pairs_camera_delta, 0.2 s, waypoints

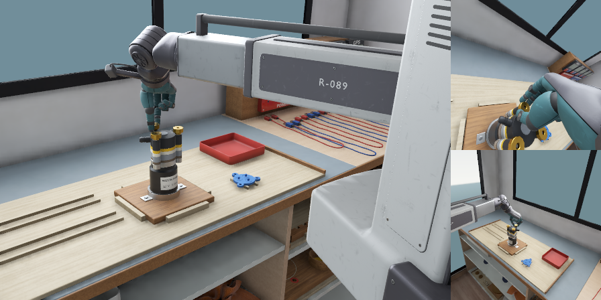R -174 -64 1120, -3 92 38, -4 -38 92, 15, tips 17 33 122, 23 61 122, 6 64 122, -8 28 66, -17 31 57. Base. Camera 572, 3 -92 -38

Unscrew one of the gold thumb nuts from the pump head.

position x=+3 y=+1 z=+1 rotation rx=+0.7 ry=-27.7 rz=-11.6 grip=-15 thumb thumb_x=-4 thumb_y=+16 thumb_z=-6 index index_x=-1 index_y=-5 index_z=-2 middle middle_x=+0 middle_y=-7 middle_z=-3 ring ring_x=+0 ring_y=+0 ring_z=-1 little little_x=+0 little_y=+0 little_z=+1 | base forward=+0 left=+0 turn_left=+0.0
